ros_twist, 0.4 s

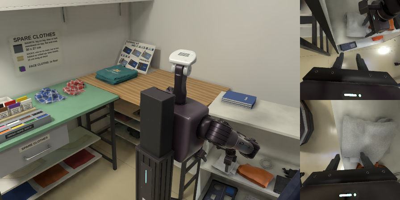R 550 -109 476, 12 2 -99, 97 21 12, 65. L 386 11 573, 54 -16 -82, -12 -99 11, 39. Base. Camera -848 -666 1661, 65 62 -43, 70 -72 2

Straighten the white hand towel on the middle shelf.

right_twist: {linear: {x: -0.001, y: 0.001, z: -0.053}, angular: {x: 0.00, y: 0.02, z: 0.00}}
right_gripper: {position: 0.065}
left_twist: {linear: {x: 0.000, y: 0.000, z: 0.000}, angular: {x: 0.00, y: 0.00, z: 0.00}}
left_gripper: {position: 0.039}
cmd_vel: {linear: {x: 0.000, y: 0.000}, angular: {z: 0.000}}
